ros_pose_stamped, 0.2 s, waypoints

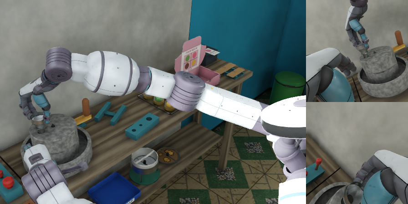R 1049 117 1022, -1 1 -100, 99 -15 -1, 49, tips 21 18 153, 30 90 155, 5 87 155. L 901 292 971, 22 -37 -90, -79 47 -38, 119, tips 21 14 152, 29 -130 153, 6 -130 155. Base. Camera 359 891 1722, 27 -79 -55, -94 -34 2
right_pose: {position: {x: 1.0487, y: 0.1165, z: 1.0221}, orientation: {x: -0.759, y: -0.651, z: 0.000, w: 0.007}}
right_gripper: {position: 0.0495}
right_thumb: {thumb_x: 0.0215, thumb_y: 0.0184, thumb_z: 0.1533}
right_index: {index_x: 0.0296, index_y: 0.0896, index_z: 0.1548}
right_middle: {middle_x: 0.0054, middle_y: 0.0869, middle_z: 0.1551}
left_pose: {position: {x: 0.9009, y: 0.2920, z: 0.9712}, orientation: {x: -0.464, y: 0.858, z: -0.220, w: 0.007}}
left_gripper: {position: 0.1190}
left_thumb: {thumb_x: 0.0213, thumb_y: 0.0137, thumb_z: 0.1518}
left_index: {index_x: 0.0295, index_y: -0.1295, index_z: 0.1532}
left_middle: {middle_x: 0.0059, middle_y: -0.1299, middle_z: 0.1547}
base: {forward: 0.0000, left: 0.0000, turn_left: 0.000}

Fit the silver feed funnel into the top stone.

right_pose: {position: {x: 1.0487, y: 0.1166, z: 1.0157}, orientation: {x: -0.759, y: -0.651, z: 0.000, w: 0.008}}
right_gripper: {position: 0.0347}
right_thumb: {thumb_x: 0.0215, thumb_y: 0.0294, thumb_z: 0.1524}
right_index: {index_x: 0.0295, index_y: 0.0831, index_z: 0.1538}
right_middle: {middle_x: 0.0056, middle_y: 0.0824, middle_z: 0.1539}
left_pose: {position: {x: 0.9010, y: 0.2920, z: 0.9713}, orientation: {x: -0.464, y: 0.858, z: -0.220, w: 0.007}}
left_thumb: {thumb_x: 0.0209, thumb_y: 0.0141, thumb_z: 0.1523}
left_index: {index_x: 0.0295, index_y: -0.1301, index_z: 0.1533}
left_middle: {middle_x: 0.0055, middle_y: -0.1297, middle_z: 0.1549}
base: {forward: 0.0000, left: -0.0001, turn_left: 0.000}
